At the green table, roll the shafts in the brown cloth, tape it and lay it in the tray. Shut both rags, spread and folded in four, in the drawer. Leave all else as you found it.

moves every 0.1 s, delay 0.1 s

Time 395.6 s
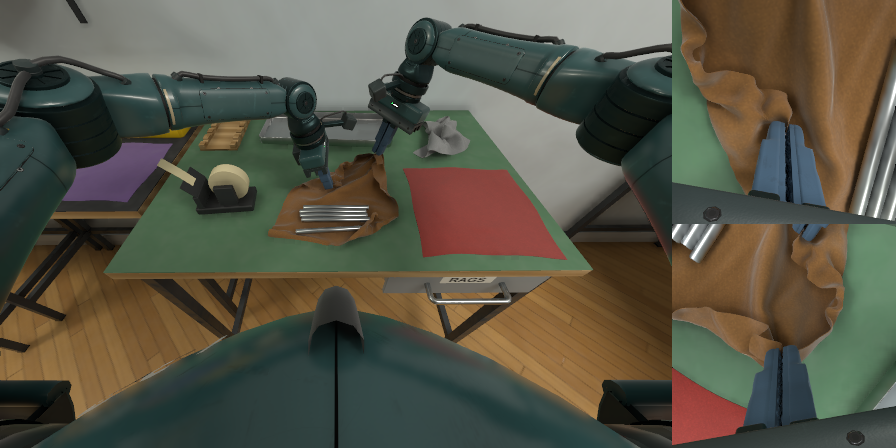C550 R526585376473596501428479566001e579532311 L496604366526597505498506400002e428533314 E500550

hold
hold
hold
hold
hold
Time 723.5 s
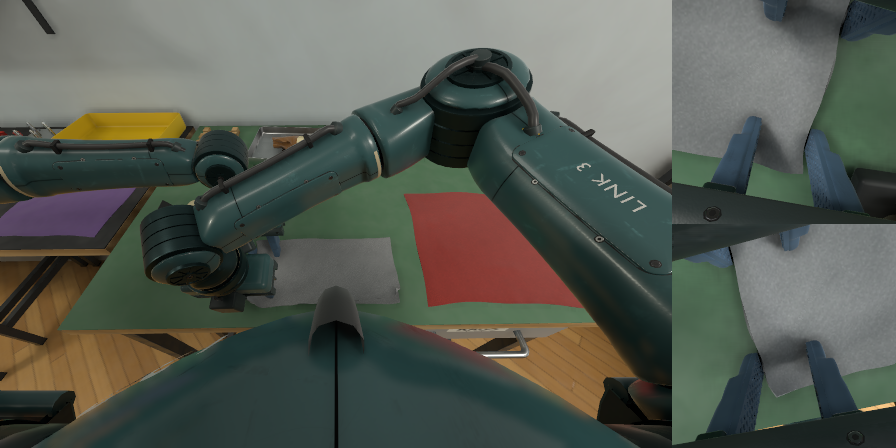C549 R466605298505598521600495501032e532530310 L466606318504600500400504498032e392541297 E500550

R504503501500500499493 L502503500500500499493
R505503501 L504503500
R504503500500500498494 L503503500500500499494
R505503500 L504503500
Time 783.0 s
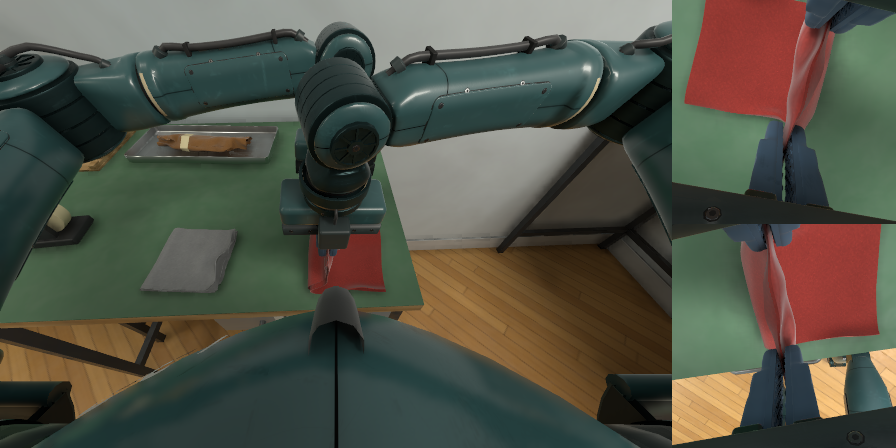C550 R496578303492599512600508506005e575525311 L498579324492599491400492496005e429532314 E500550

R510507501 L511507501
R512511501500500501500 L513511501
R513513500 L513513501
R513513501500500502500 L512513501500500501500
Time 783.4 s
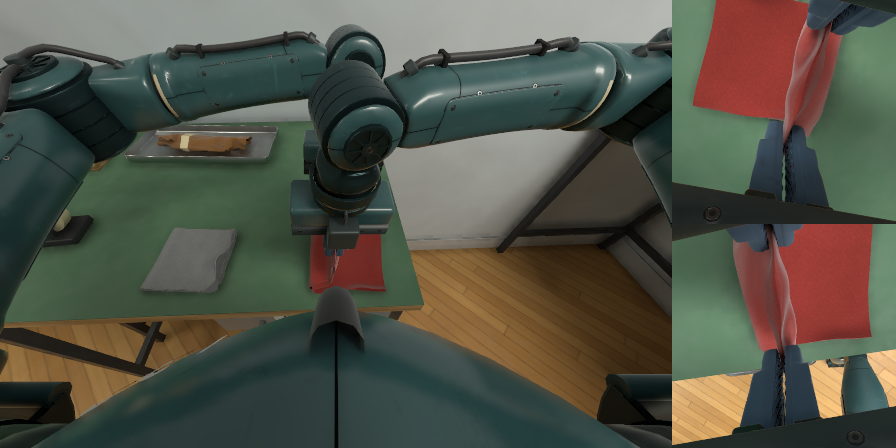C550 R501582303491599512599508506005e580527310 L502583325492599491400492496005e434534315 E500550

R511514501 L511514501
R511515500499500501500 L511515501500500501500
R510515500500500501500 L510515500500500501500
R510515501500500502500 L510515500500500502500
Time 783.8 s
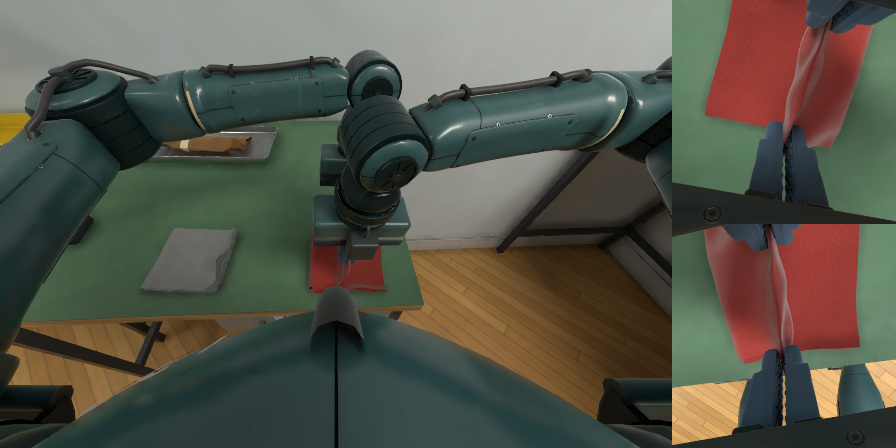C550 R506588304489599511599510506005e586532309 L507589325491599491401490496005e439537315 E500550

R509515501 L510515501
R509514501 L509513501
R507510500500500501500 L506509500
R504506500 L504506500500500501500
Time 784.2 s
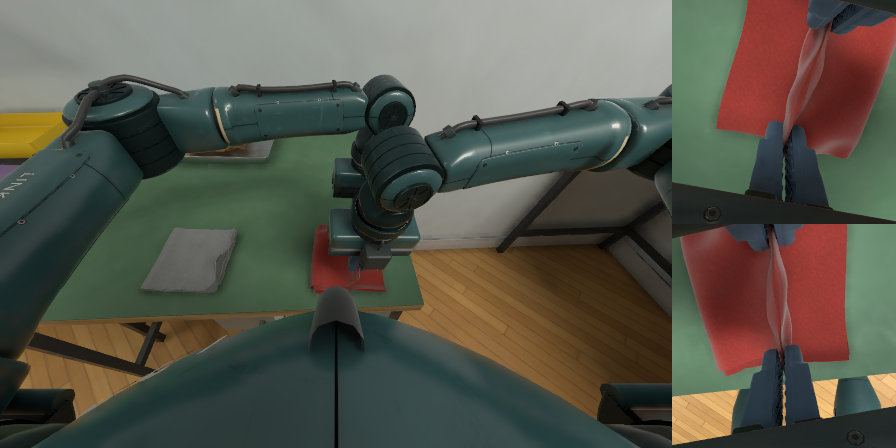C550 R510594304488599511599512506005e591536307 L511595325489599491401489496005e444540316 E500550

L503503500
L501501500
R500500500
hold
hold
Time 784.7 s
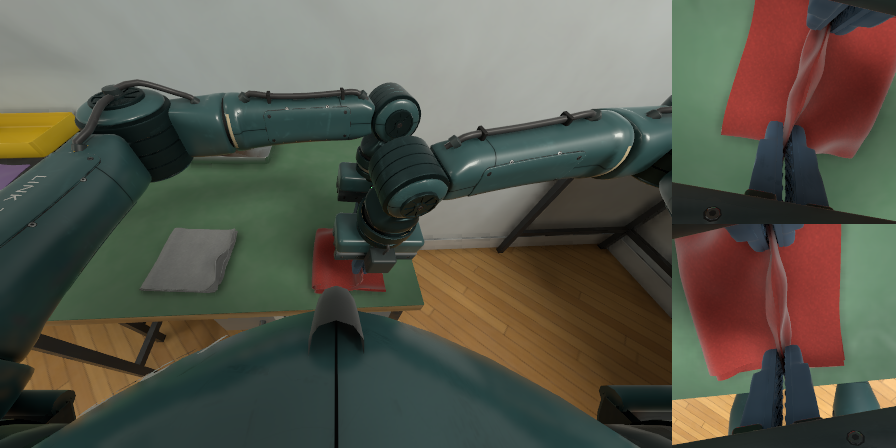C550 R510595304487599511599512506005e592536306 L512596325488599491401488496005e445540316 E500550

R501502500 L501502501
R503504500 L502504501
R505508500 L505508500
R506511500 L507511500
R506513500 L507513501501500499500e506503500
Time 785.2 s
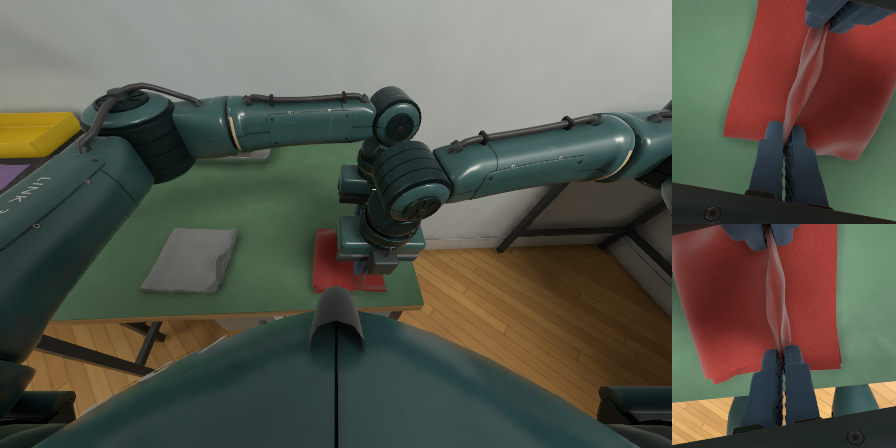C550 R512597304487599511599512506005e594538306 L513598325488599491401488496005e447542316 E500550

R506512500500500499510e503504499 L507513501501500498505
R506509500500500497505 L506509501500500497500
R505505500500500496518 L505505500500500496515
R504503500500500496500 L503504500500499496500
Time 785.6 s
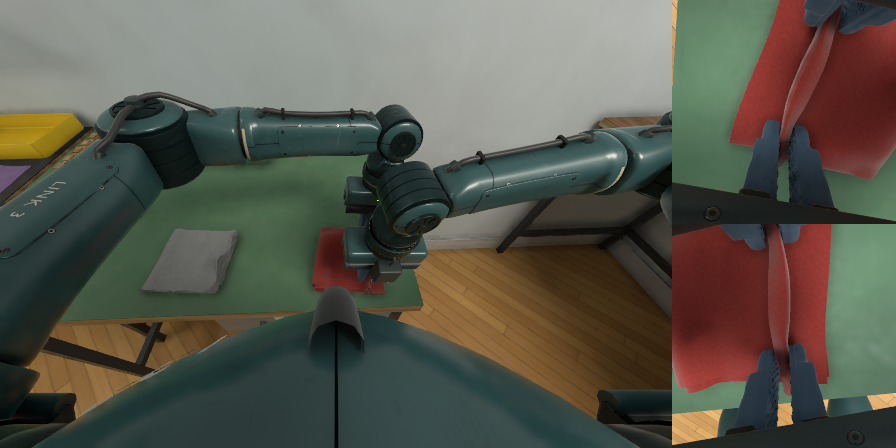C549 R515603304490599511599509506009e594541306 L516604326491599491400491496013e447544315 E500550

R503499501500501496514 L503500501500499495508
R503495500500501496500 L503495500501500496500
R502491500500500497500 L502490500501500497500
R501487500500500498500 L501487500501500498500
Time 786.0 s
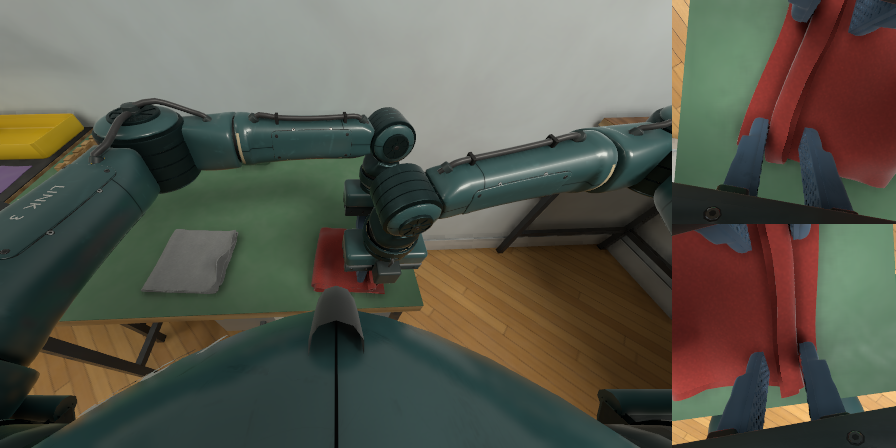C550 R516602304496599511600504505026e592538306 L517603325497600492400497496026e445543315 E500550

R500486500499500498497 L500486500501500498497
R498486499499500498500 L498486500501500498500
R496488499499500498490 L495487499501500498488
R492493498 L491493499
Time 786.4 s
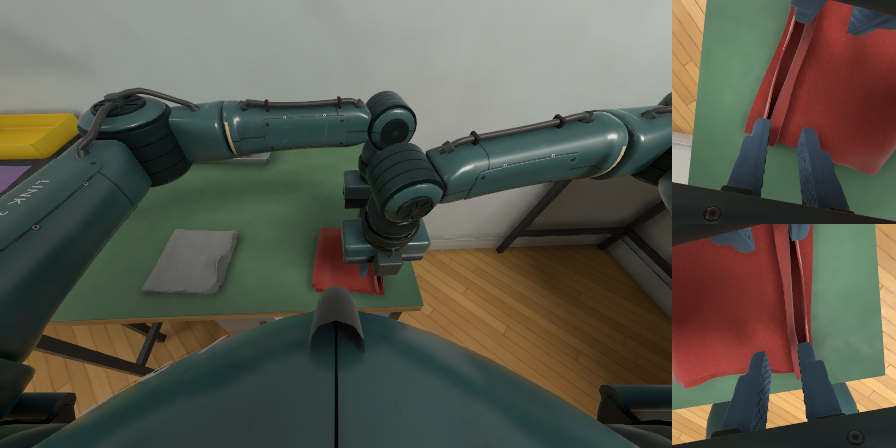C550 R515596304498599510600501506018e590535307 L517597326500600493400500495019e442541316 E500550

R488498497500500499493 L487498499501500499493
R486500497500501499500 L485500499
R487500497499501498495 L486500499501500499495
R490500497499500499500 L490500499
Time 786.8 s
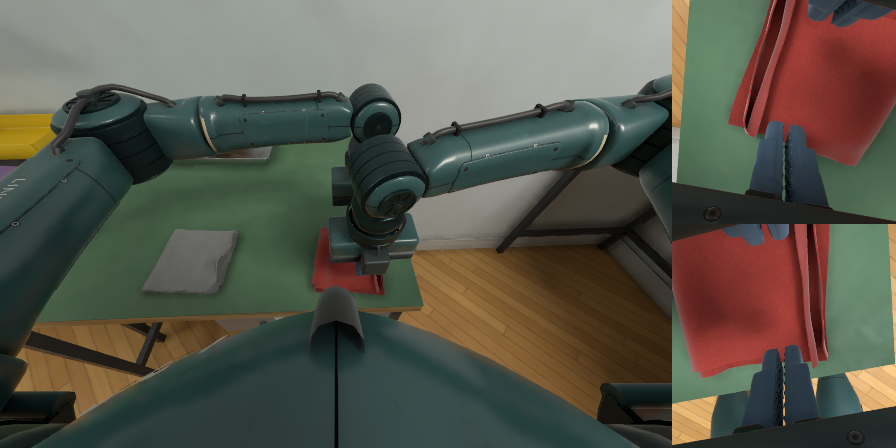C550 R510595303501600510600499505000e583534310 L511596325502600495400502495000e436541315 E500550

R494500499 L494500499
hold
R499500500 L499500500
hold
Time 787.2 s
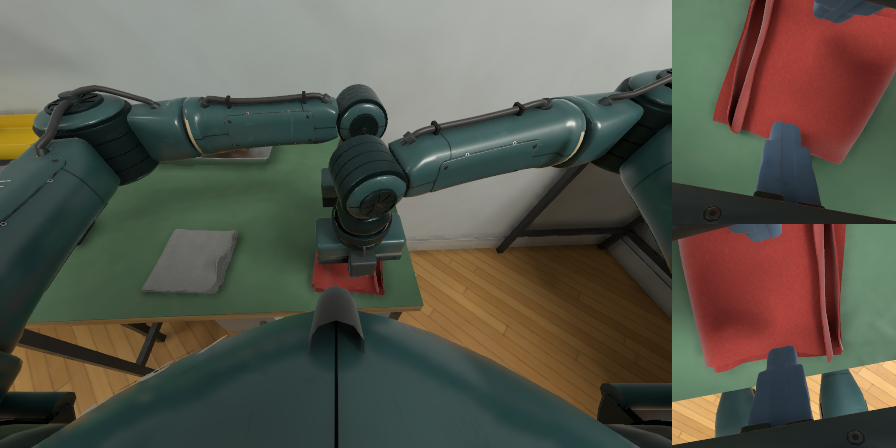C550 R508595302501600509600498505000e581534311 L509596325502600495400502495000e434541315 E500550

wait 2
R501502500 L500502500
R501505500 L501505500
R501510500 L501510499500499500500
R501513500 L501513499
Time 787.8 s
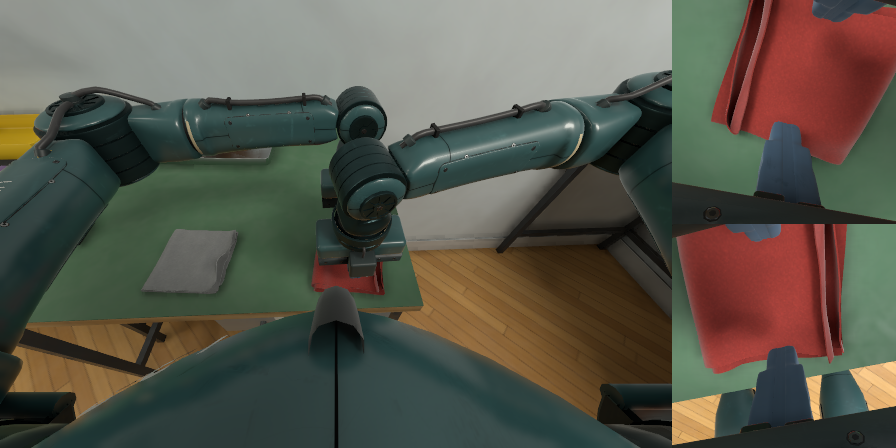C550 R508596302501600509600498505000e581536311 L509597325502600495400502495000e434542315 E500550

R501514500501500499500e499504501 L500515500
R501514501e499503501 L501514500
R500510501 L501511499
R500506500 L501506500
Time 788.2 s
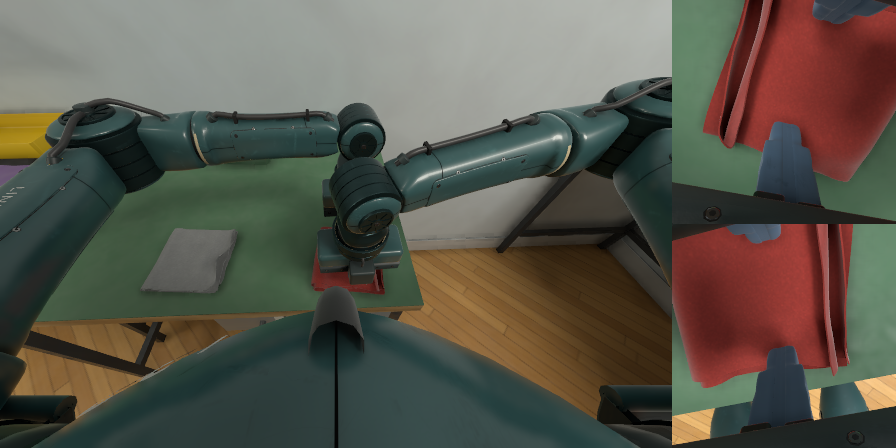C550 R509602302502599510600497505000e580537311 L509603324502600495400502495000e434545315 E500550

R500503500 L500503500
hold
hold
hold
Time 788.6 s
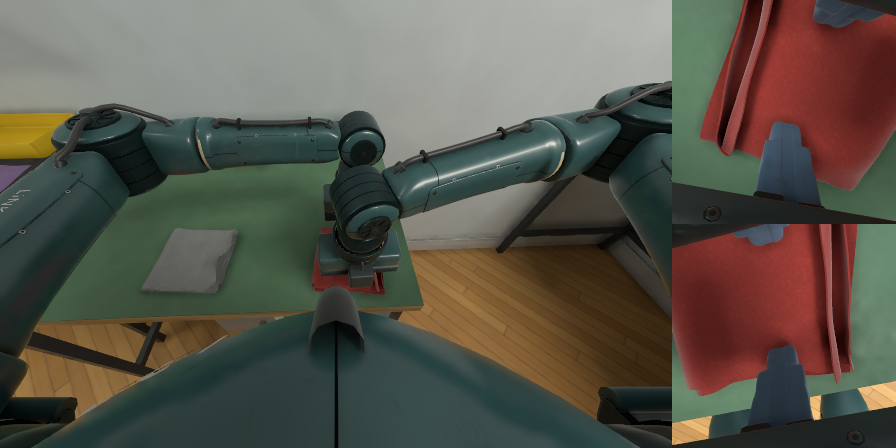C550 R509603302502599510600497505000e580538311 L510604324502600495400502495000e434546315 E500550

L500501500
R500501500 L500502500
R500502500 L500502500
R500503500 L500502500
R500503500 L500502500
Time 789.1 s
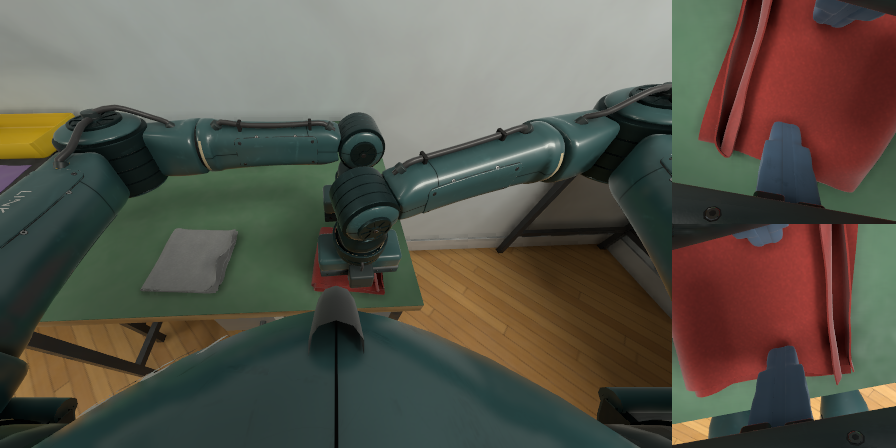C550 R509604302502599510600497505000e580538311 L509605324502600495400502494000e434546315 E500550

R500502500 L500503500
R500502500
hold
hold
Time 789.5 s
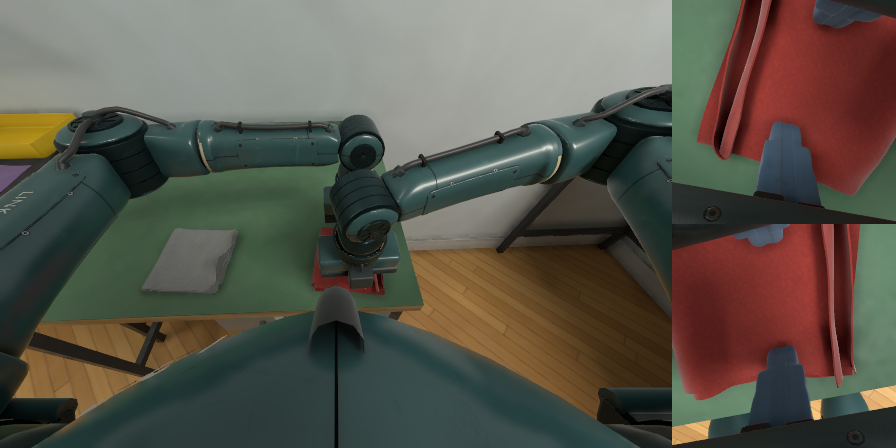C549 R509605303502599510600497505000e580539311 L510606324502600495400502495000e434546315 E500550

hold
hold
L500502500
R500502500
hold
hold
R500502501 L500502500
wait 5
R500502500500500500510 L500502500500500500510
R501502500500500500507 L501502500500500500507
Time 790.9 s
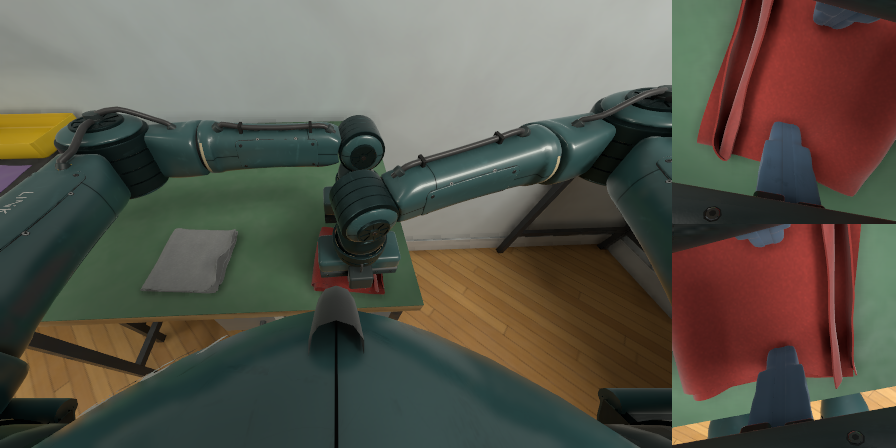C549 R509605303502599510600497505001e580539311 L510606324502600495400502495000e434546315 E500550

R502502500500500500511 L502502500500500500512
R504502501 L503502501
R505502501500500500512 L505502501499500500514
R506502500 L505502500
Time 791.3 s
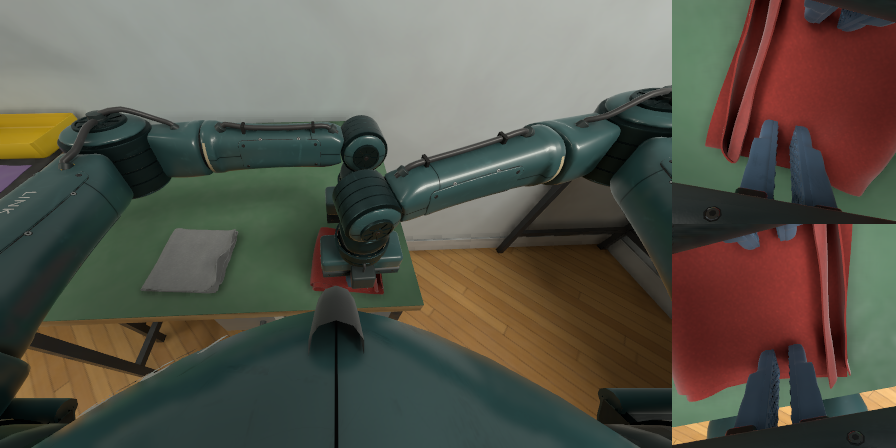C549 R510605303502599510600498505017e582539311 L511606325502600495400502495021e436546315 E500550

R506502500500500500514 L505502500500500500510
R506503501 L506502500
R506503501500500500511 L506502500500500500511
R506502500 L506502500
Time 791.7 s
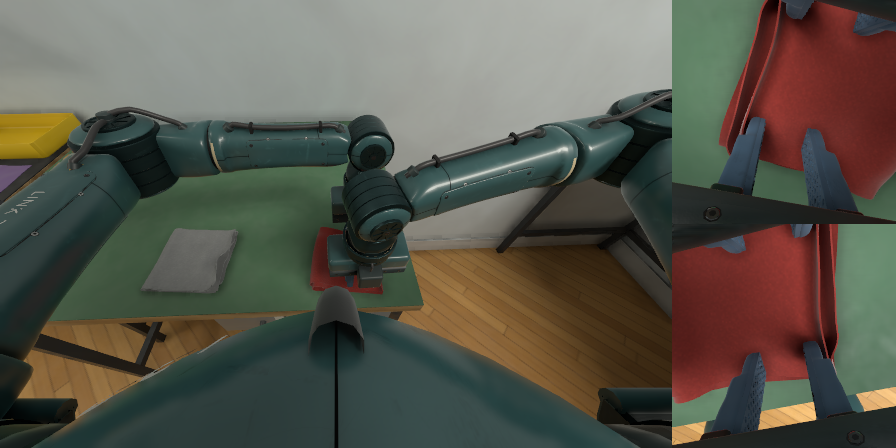C549 R513605303502599510600498505040e585539310 L513606325502600495400502495039e438547315 E500550

R506502500500500500510 L505502500500500500511
R506503500 L505502500
R506503500500500499509 L506502500499500500510
R507502501 L506503501
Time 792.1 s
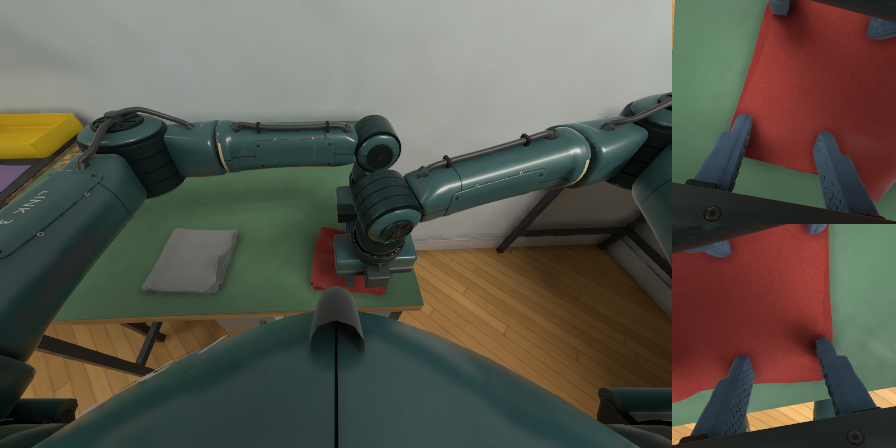C549 R515605303501599510600498505058e587539309 L516605325502600495400502495058e441547316 E500550

R505503501500500500504 L505503501500500500504
R504503500 L504502500
R503502500
L501503500
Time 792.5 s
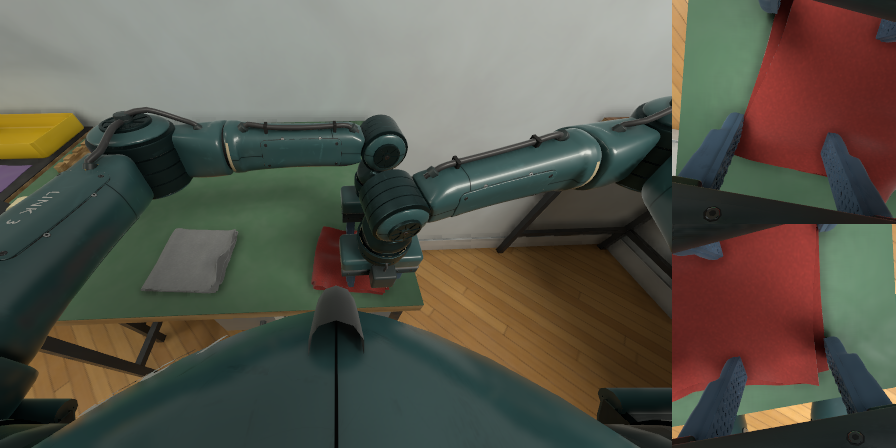C549 R516605303500599510600499505062e589539308 L517606325502600495400502495062e442547315 E500550

hold
R501503500
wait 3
R501496500 L501497500
R501490500499500498497 L500490501500499499497
R502484502500498499496 L496483502500496500500
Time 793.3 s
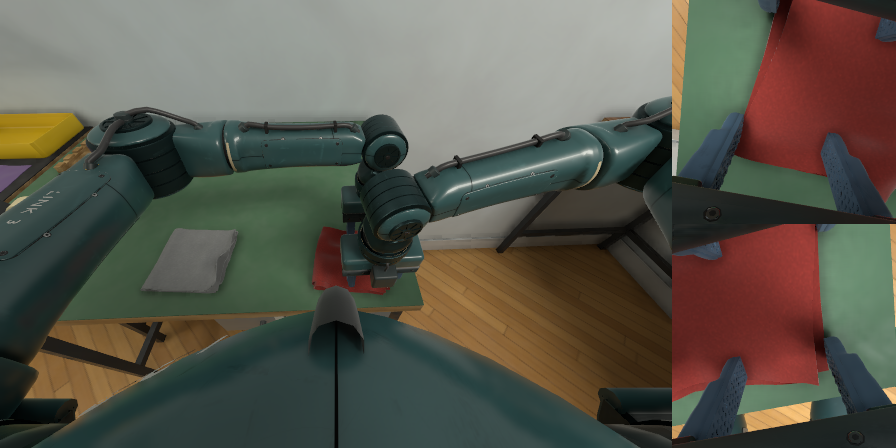C550 R516603303501599510600499505062e589538308 L517605325502600495400502495062e442546315 E500550

R502481502500496499500 L491479505500492500500
R502485502500495499500 L488484508500487500500
R502491503499494499500 L484491510499483501500
R502495503499493500500 L482494511499482501500
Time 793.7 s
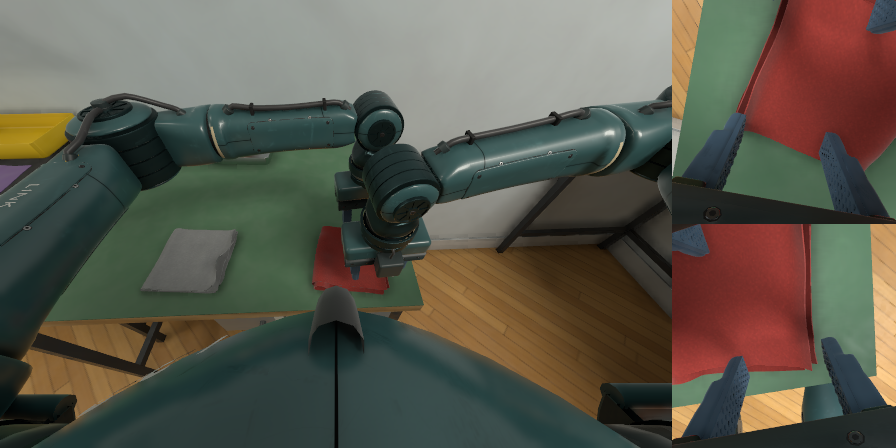C550 R517597304502599510599497511058e590534307 L513597327503600496402502480059e437543315 E500550

R502496503500492500500 L482494511500482501497
R502495502500492499500 L482494511500482502500
R503495503499492499497 L481494511500481502497
R503496503499492499500 L482494511500481501500
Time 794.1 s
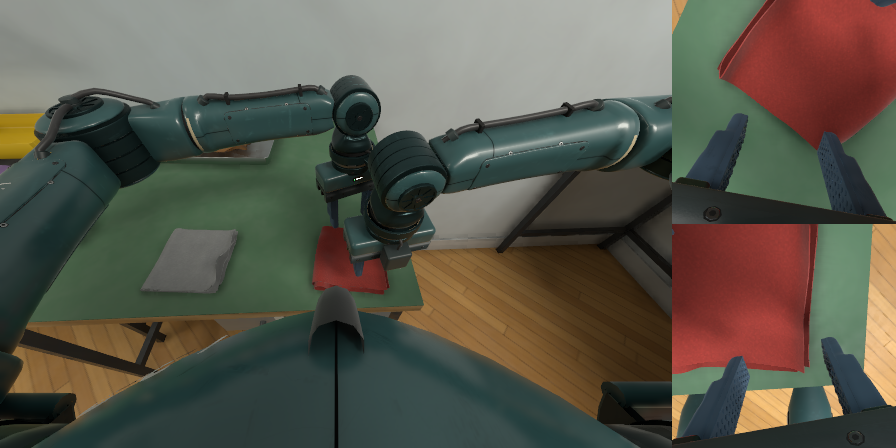C550 R518594305501600509597497522058e592533306 L505595332502600496411499454055e431542315 E500550

R503496503500493500495 L482495511500482501500
R502495503500493500500e503500498 L482495511500482501500e487494497
R502496504500492499500e503496498 L482494511500481501497
R502497504499492499500 L481494511500481501500
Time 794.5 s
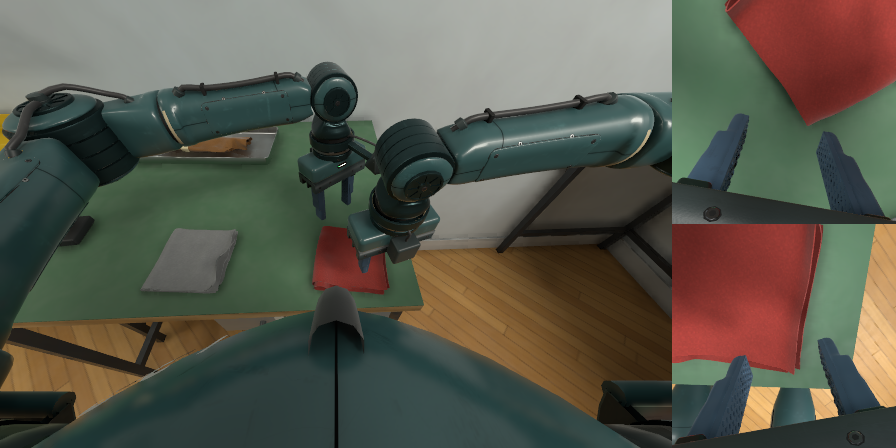C550 R519592306501600509594496533053e593532305 L497592337501600496428498431052e425540314 E500550

R502497504499493499497 L481494511500482501500
R502496504500493500500 L482495511500482501500
R502497504500492499500 L482496510500482501497
R502498504500491499500 L483497509500482501500e490496497
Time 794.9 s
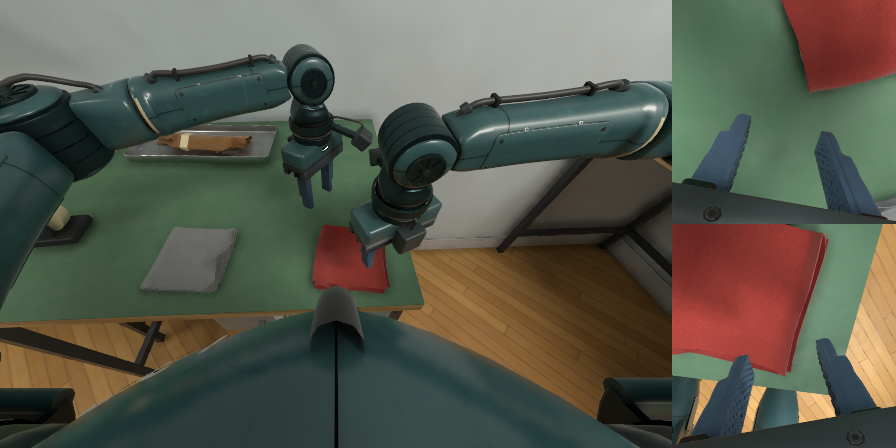C550 R520590308501600508590496544050e595530304 L489589342501600496450497414049e420538312 E500550

R501499504500490499500 L485498509500482501500e491496497
R501499504500490499500 L486499508500481501500e492496497
R501500504500490499497 L485500507500481500500
R501499505501491499500 L485498507501482500500
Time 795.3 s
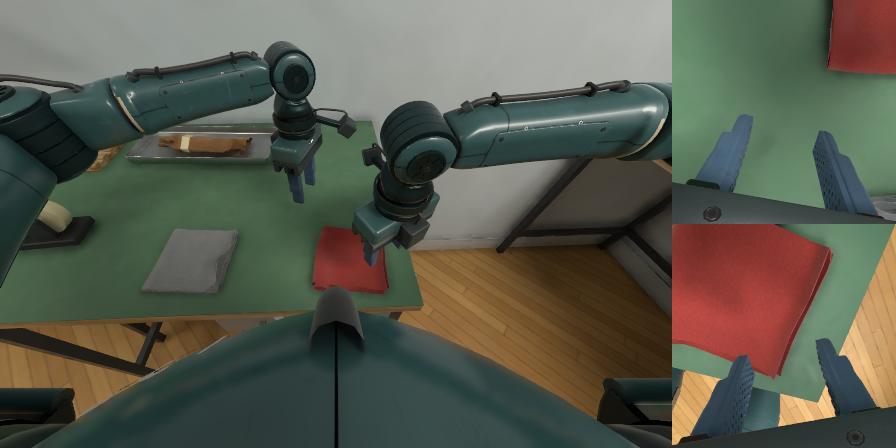C550 R521590310501600508582494557050e595531304 L483589345501600497476497403049e416537311 E500550

R500499505501491499500 L486498507501482500497
R500499505501490499500 L486499507500482501497
R500500505500490499500 L485500508500482501500
R501500505500490499500 L485500508500481500500
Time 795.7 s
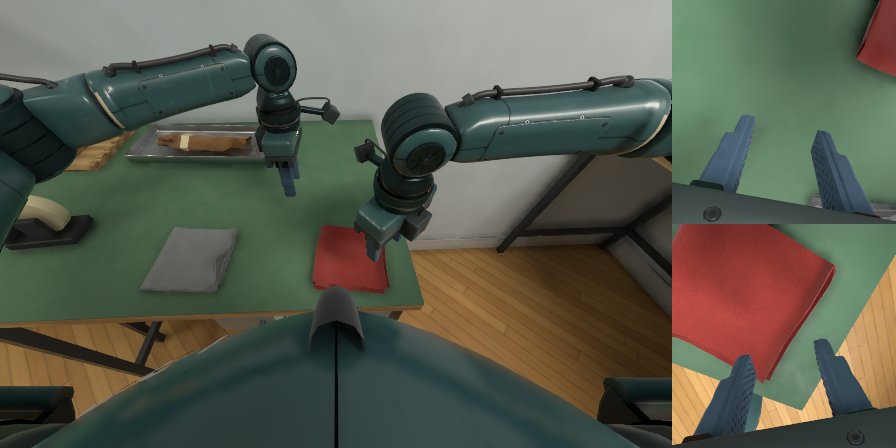C550 R521589312501600510573492568047e595531304 L476588348501600498503497400046e412537309 E500550

R501500504500490499500 L485499507500481500500
R500500505501490499500 L485499507501482501500
R499500505501490499497 L485499507501482501500
R499501505500490499500 L485500507500482500500
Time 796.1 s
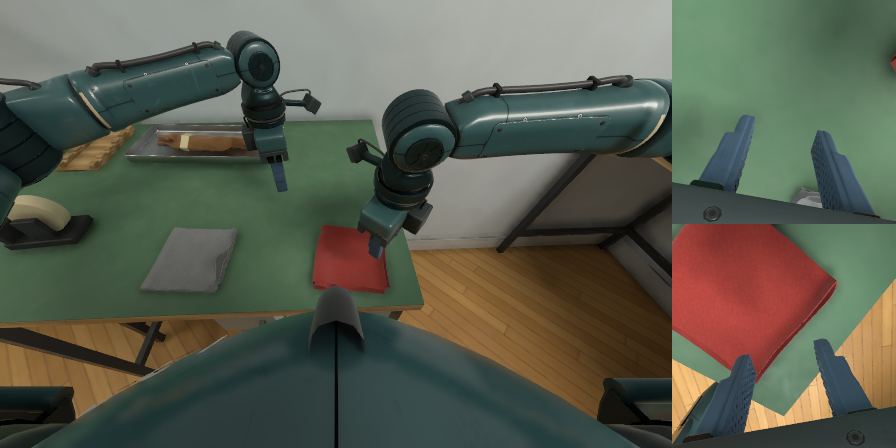C550 R521589314501599511562491578047e595531304 L470588352501600499531499405046e409537308 E500550

R499501504500490499500 L485500508500482500497e494496497
R499500504501491499500 L486500508501481501497
R500500505501491499500 L487499508501481501500
R499501506500490499500 L488500507500482500500
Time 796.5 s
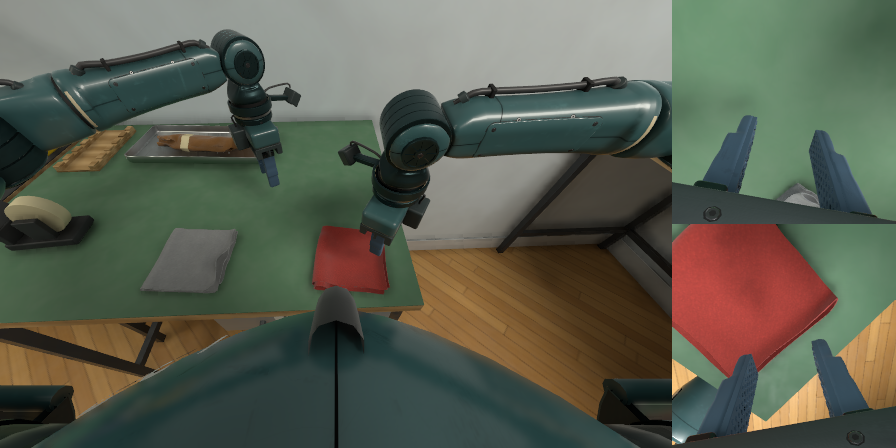C550 R521590316501599512549489586044e595531304 L464588355500600500556500417043e406536307 E500550

R499501506500490499500 L490500506500482500500
R498501505500490499500 L492500505500482500500
R498500506500490499497 L492499505500482500500
R497501506500490499500 L492500506500481500500
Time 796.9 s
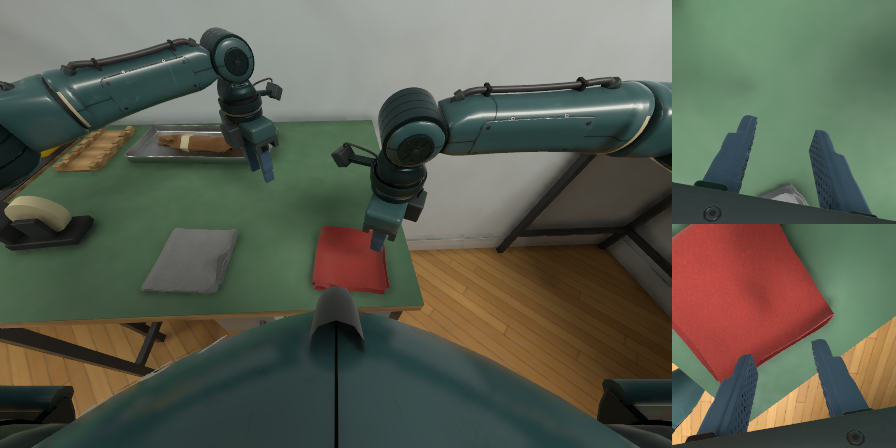C550 R520590318501599512535489593044e594532305 L459588358500600500577499436043e405537306 E500550

R497501506501490498500 L492500506500481500500
R497501506501490498500 L492500506500482500500
R497501506500490499500 L492500506500482500497
R497501505500490499500 L492500506500482500500e499496499
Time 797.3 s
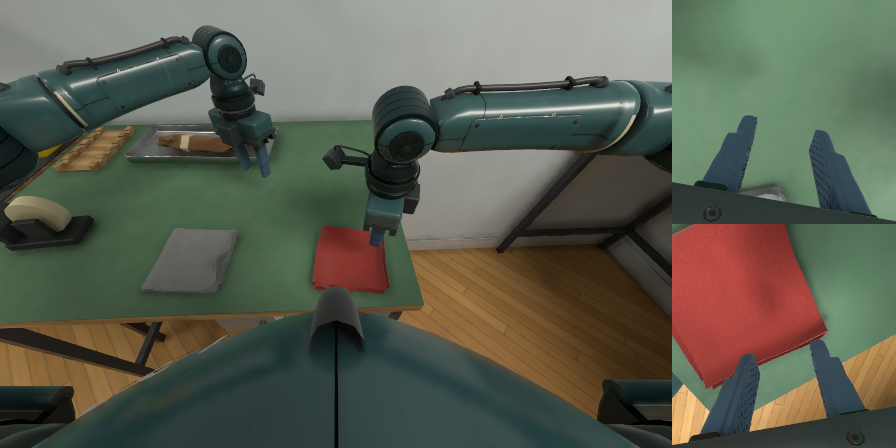C550 R519591321502599513521487597041e592532306 L456588360500600500591499459043e405537306 E500550

R497501505500490499500e497496501 L492500506500482500500
R497500506500491499500e497495501 L492500505500482500500
R497500505500492499500e496500502 L493500505500483500500
R498501504500493499500e498501501 L495500504500487500500
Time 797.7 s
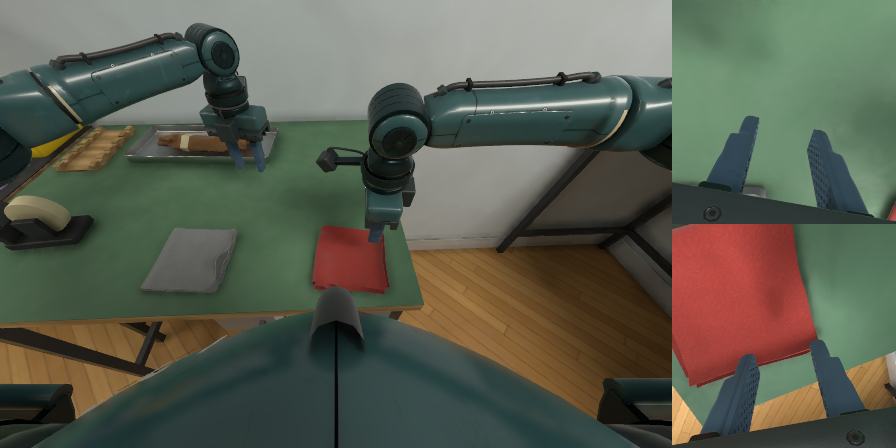C550 R518591323501599513506487599041e591531306 L452588363501600500599499486040e404536305 E500550

R499501503501496499500e498500501 L497500502500493500500
R499500501501498500500 L498500501500497500500
hold
L500501500
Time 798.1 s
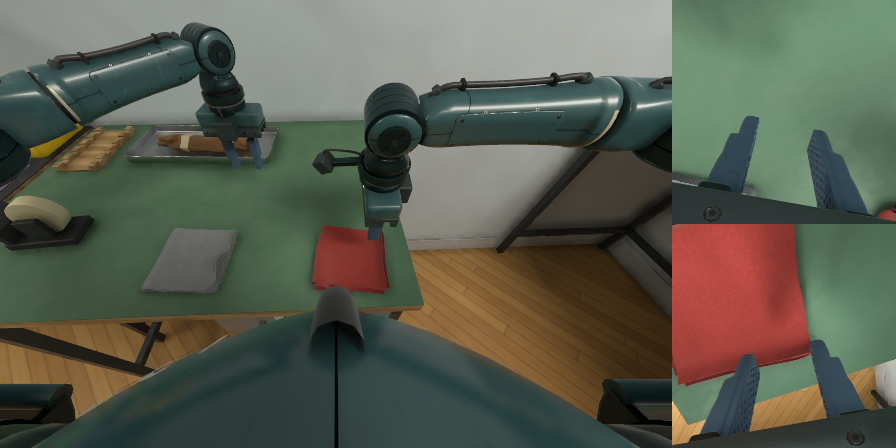C550 R517591324501599514501486599041e590532307 L451588364501600500600499496040e404536305 E500550

hold
hold
B493504501
B482509502
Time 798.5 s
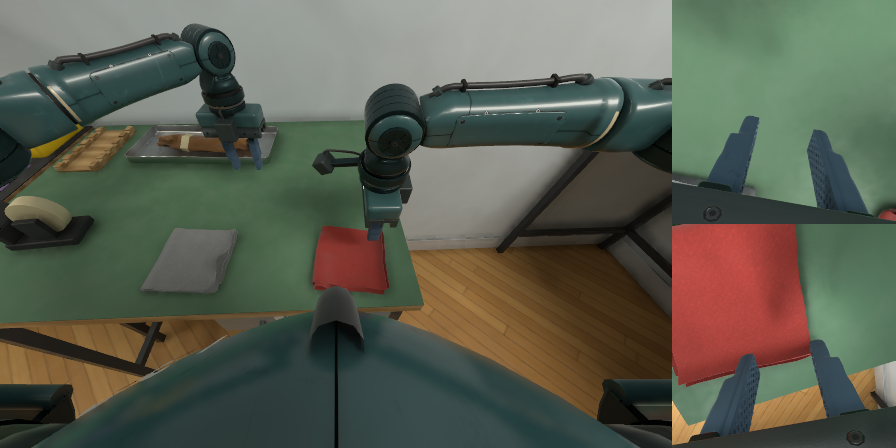C550 R517591324501599513501487599041e590532306 L451588364500600500600500496040e404536305 E500550

B470516503
B459521504
B451525505
B446527506
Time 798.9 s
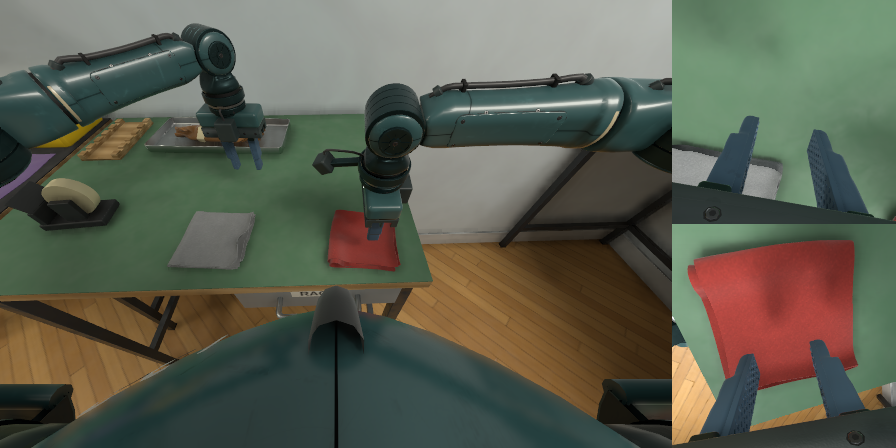C550 R517591324501599513501487599041e591532306 L451588364501600500600499496040e404536305 E500550

B445528506
B448527506
B453524505
B460520504
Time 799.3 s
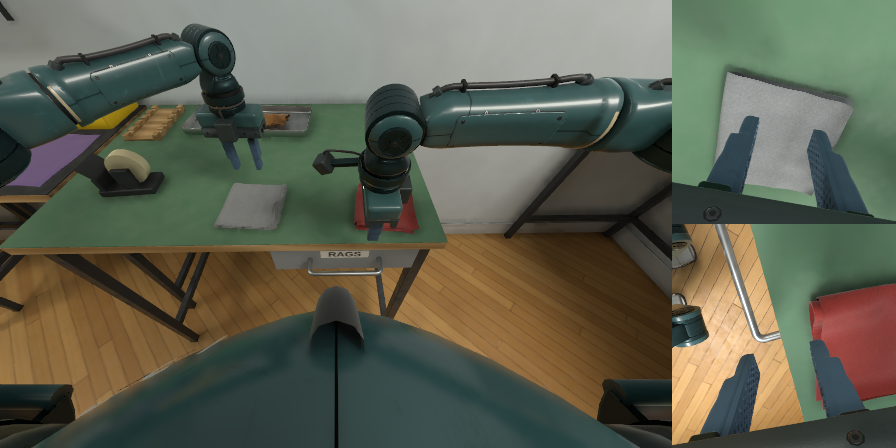C549 R517591324501599514501486599041e591532307 L451588364501600500600499496040e404536305 E500550

B471515503
B483508502
hold
hold
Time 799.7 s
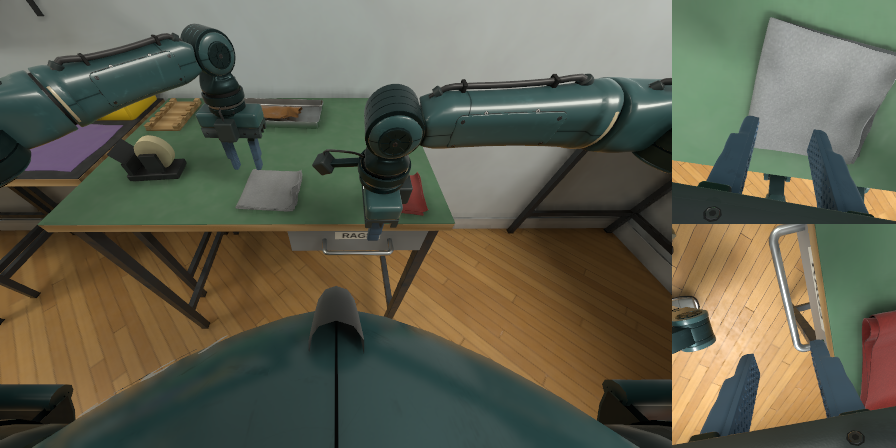C549 R517591324501599514501486599041e591532307 L451588364501600500600499496040e404536306 E500550

hold
R500500500
hold
hold
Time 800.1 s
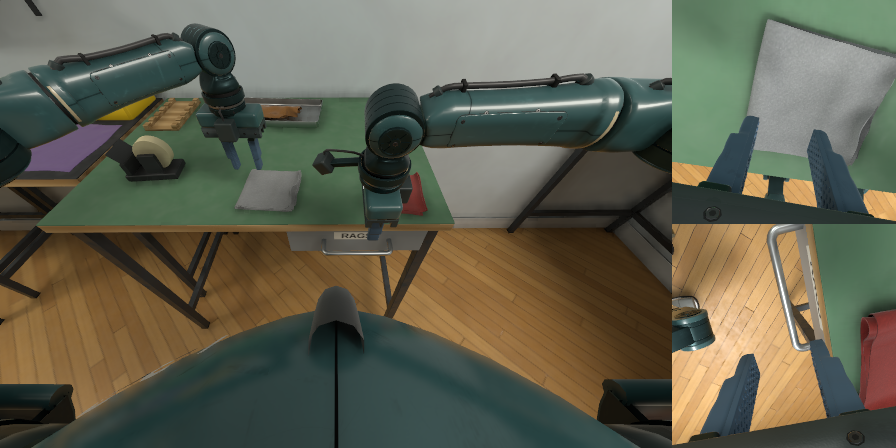C550 R517591324501599514501486599041e591532307 L451588364501600500600499496040e404536305 E500550

R499504500502500500500
R498509499504500500497
R496516499508500500500
R494522499511500501500
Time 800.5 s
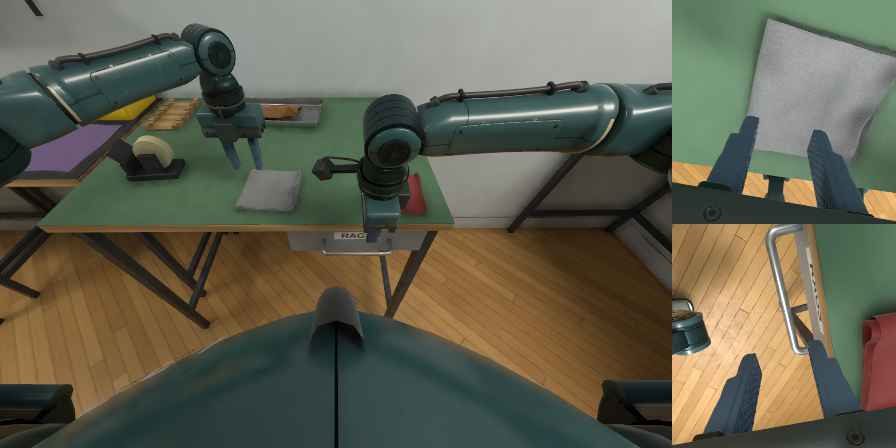C550 R517595324501598520501480598038e590533307 L451588364501600500600499496040e404536305 E500550

R493525498513500501500
R494526498514500501500
R493527500514499501500
R494527502513499501497
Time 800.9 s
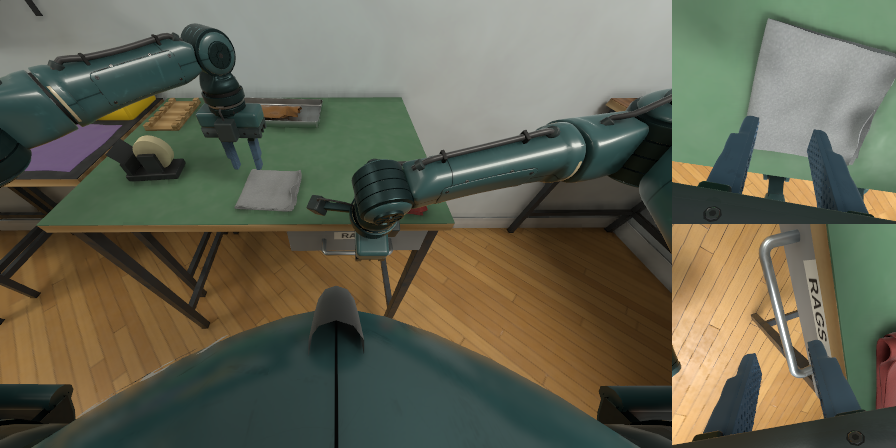C550 R514606324500592539500461592038e586539309 L451588364501600500600499496040e404536305 E500550

R496527505511500500500
R498527508508500500500
R499526510506500500500
R500523510505500500500e495511501
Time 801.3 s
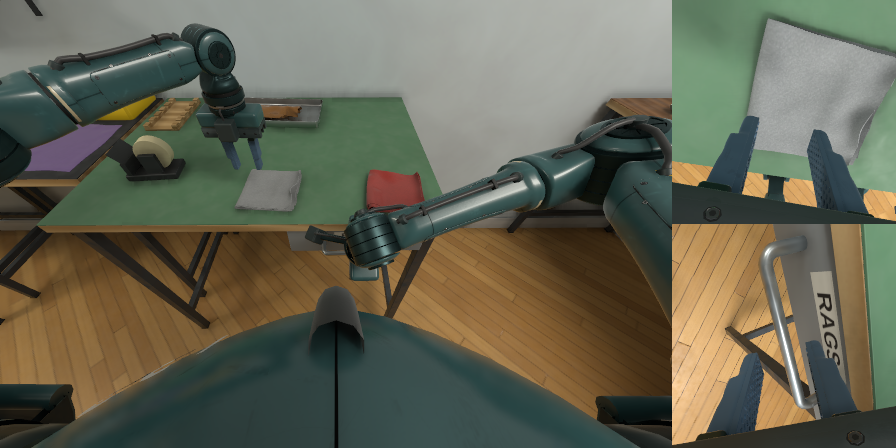C550 R512618327500586551500449586035e582547310 L451588364501600500600499496040e404536305 E500550

R500517508504500500500
R500511506
R500505502501500500500
hold
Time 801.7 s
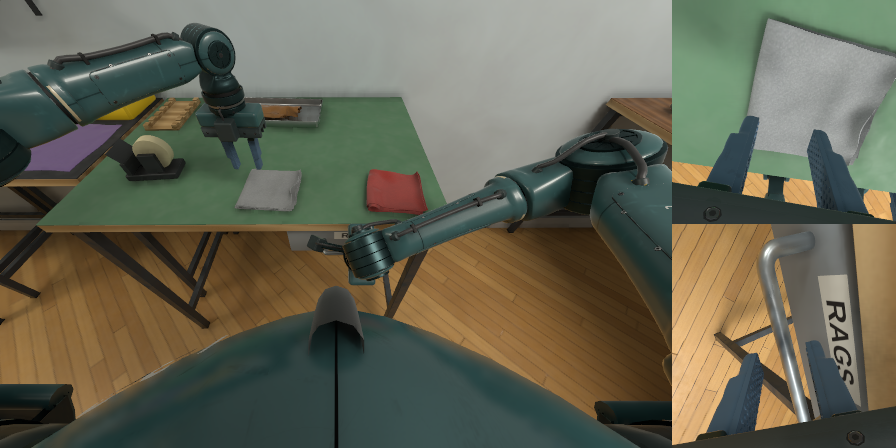C550 R513623329500584554500446584035e581550310 L451588364501600500600499496040e404536305 E500550

R500500500
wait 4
R500500501
hold
hold
